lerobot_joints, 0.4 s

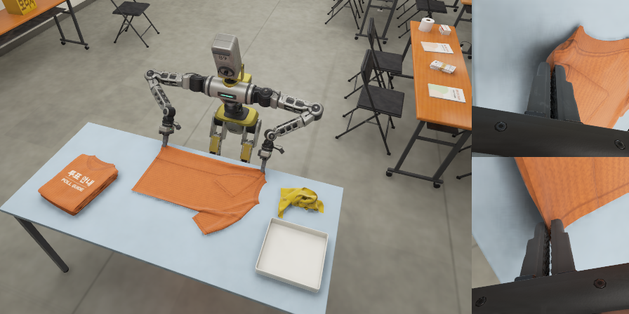R joints 107 90 -132 138 -141 55 -25, 374 -318 38, 56 0 -83, 83 0 56, 4. L joints 79 89 -104 138 39 -56 -24, 374 312 39, 56 0 -83, 83 0 56, 3. Torso joints 354. Base. Camera 1590 555 1430, -66 -22 -72, -32 95 1
{"right_j1.pos": 106.9, "right_j2.pos": 89.5, "right_j3.pos": -131.7, "right_j4.pos": 137.7, "right_j5.pos": -140.5, "right_j6.pos": 54.8, "right_j7.pos": -24.9, "right_grip.pos": 4, "left_j1.pos": 78.7, "left_j2.pos": 88.6, "left_j3.pos": -103.6, "left_j4.pos": 138.3, "left_j5.pos": 38.6, "left_j6.pos": -55.9, "left_j7.pos": -23.7, "left_grip.pos": 3, "t1.pos": 353.6, "forward.pos": 0.0, "left.pos": 0.0, "turn_left.pos": 0.0}

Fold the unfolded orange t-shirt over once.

{"right_j1.pos": 103.9, "right_j2.pos": 90.4, "right_j3.pos": -133.7, "right_j4.pos": 138.8, "right_j5.pos": -145.6, "right_j6.pos": 54.1, "right_j7.pos": -22.4, "right_grip.pos": 6, "left_j1.pos": 75.8, "left_j2.pos": 89.3, "left_j3.pos": -105.6, "left_j4.pos": 139.3, "left_j5.pos": 33.8, "left_j6.pos": -54.9, "left_j7.pos": -21.2, "left_grip.pos": 0, "t1.pos": 353.7, "forward.pos": 0.0, "left.pos": 0.0, "turn_left.pos": 0.0}
